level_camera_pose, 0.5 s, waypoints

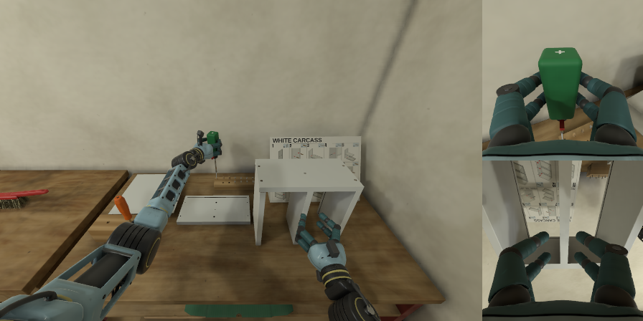R 207 441 347, -4 -2 100, -100 1 -4, 38, tips 19 -27 131, 19 27 131, -19 27 131, -19 -27 131. L -123 392 739, 35 15 92, 93 2 -36, 34, tips 19 22 129, 19 -29 131, -19 -28 131, -19 23 129. Base. Head 18 33. Camera 629, 0 55 84, 100 0 0
R552610337496498600400501496038t500500500i500500500m500500500r500500500 L469598435535515592593502464034t500500500i500500500m500500500r500500500 B500500500 E500500

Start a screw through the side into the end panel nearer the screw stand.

R552610337496499600400501496038t500499500m500501500r500499500 L469598435535515592593503464020t499461476i498558454m500558454r500448455
